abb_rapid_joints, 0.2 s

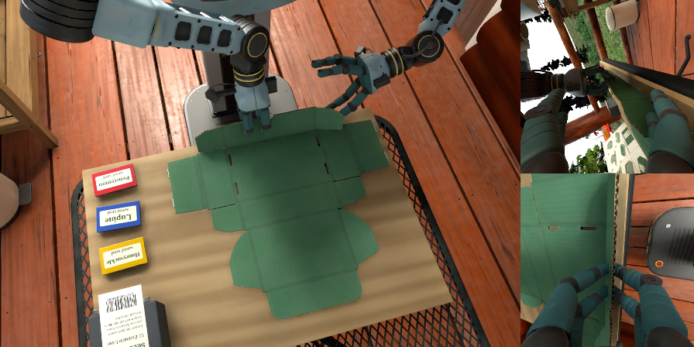R joints 121 14 -123 132 -101 59 116, 341 -36 790, 31 0 -95, -95 -2 -31, 0, tips 19 -3 130, 19 9 131, -19 8 130, -19 -4 130. L joints 87 92 -124 130 -13 39 42, 314 132 835, 10 -97 -23, 32 25 -91, 112, tips 19 66 131, 19 -66 131, -19 -66 131, -19 67 131. Torso joints 566. Base. Camera 773 -133 1560, -39 10 -92, 24 97 0
T_ROB_R: MoveAbsJ [121.2,14.0,-123.5,132.1,-101.1,59.1,116.3], vmax, fine, tool0;
T_ROB_R: g_MoveTo 0.0;
T_ROB_R: Set_thumb [18.6,-3.1,129.7];
T_ROB_R: Set_index [18.6,9.0,130.6];
T_ROB_R: Set_middle [-18.6,8.2,130.3];
T_ROB_R: Set_ring [-18.6,-4.0,130.2];
T_ROB_L: MoveAbsJ [86.7,92.1,-123.6,130.2,-13.0,39.3,42.4], vmax, fine, tool0;
T_ROB_L: g_MoveTo 111.7;
T_ROB_L: Set_thumb [18.8,66.1,131.1];
T_ROB_L: Set_index [18.6,-65.9,131.2];
T_ROB_L: Set_middle [-18.6,-66.2,130.9];
T_ROB_L: Set_ring [-18.6,66.6,131.0];
Set_torso [565.8];
Set_base [0.0,0.0,0.0];

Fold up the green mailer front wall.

T_ROB_R: MoveAbsJ [121.2,14.0,-123.5,132.1,-101.1,59.0,116.1], vmax, fine, tool0;
T_ROB_R: Set_thumb [18.5,21.4,113.0];
T_ROB_R: Set_index [18.6,-28.9,100.6];
T_ROB_R: Set_middle [-18.6,-29.0,100.6];
T_ROB_R: Set_ring [-18.6,31.2,101.3];
T_ROB_L: MoveAbsJ [87.9,85.1,-121.0,126.3,-8.7,37.2,43.6], vmax, fine, tool0;
T_ROB_L: Set_thumb [18.8,65.6,130.9];
T_ROB_L: Set_index [18.6,-65.7,131.1];
T_ROB_L: Set_middle [-18.6,-65.6,130.9];
T_ROB_L: Set_ring [-18.6,65.5,131.0];
Set_base [-0.1,-0.2,0.0];
